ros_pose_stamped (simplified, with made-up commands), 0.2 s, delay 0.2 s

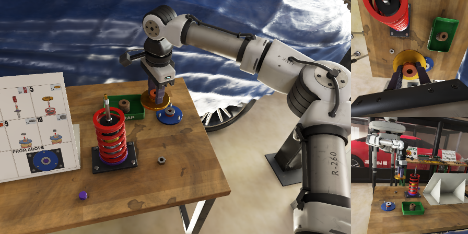R 827 -24 954, 1 1 -100, 99 13 1, 34. Camera 320 185 1446, 60 -34 -73, -40 -91 10
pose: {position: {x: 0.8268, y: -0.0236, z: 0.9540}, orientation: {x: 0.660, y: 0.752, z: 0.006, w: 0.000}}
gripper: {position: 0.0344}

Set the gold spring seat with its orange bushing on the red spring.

pose: {position: {x: 0.8157, y: 0.0287, z: 1.0396}, orientation: {x: 0.593, y: 0.805, z: 0.003, w: -0.001}}
gripper: {position: 0.0196}
